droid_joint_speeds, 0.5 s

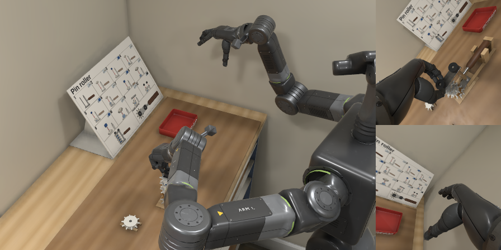R joints 67 13 -17 100 14 -102 18, 597 -182 331, 38 -1 -92, 92 0 38, 96, tips 15 -12 123, 21 106 124, 4 106 125, -13 107 122, -28 104 102. L joints 118 62 -114 122 68 -60 59, 455 230 156, 0 0 -100, -99 15 0, 20, tips 15 -30 124, 24 -65 125, 6 -65 125, -10 -42 57, -22 -42 51. Torso joints 318. Base. Camera -148 914 1100, 47 -61 -64, -78 -62 1

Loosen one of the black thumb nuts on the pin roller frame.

[-0.01, 0.00, 0.00, 0.01, 0.00, 0.00, 0.00, 0.00, 0.000, 0.000, 0.000, 0.000, 0.000, 0.000, 0.000, 0.000, 0.000, 0.000, 0.000, 0.000, 0.000, 0.000, 0.000, -0.09, -0.64, 0.07, -0.23, 0.18, -1.16, 1.98, 0.95, 0.000, 0.000, 0.000, 0.000, 0.000, 0.000, 0.000, 0.000, 0.000, 0.000, 0.000, 0.000, 0.000, 0.000, 0.000, 0.003, 0.000, 0.000, 0.000]
